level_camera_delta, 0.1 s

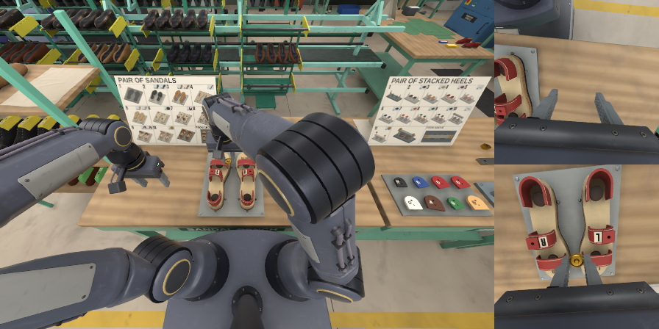R -69 492 353, 1 100 0, -100 1 0, 23. L -299 480 249, 0 100 0, -100 0 0, 64. Base. Head 0 56. Camera 627, 0 83 56, 100 0 0

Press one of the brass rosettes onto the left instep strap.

R461502482500500500477 L500500500 B500500500
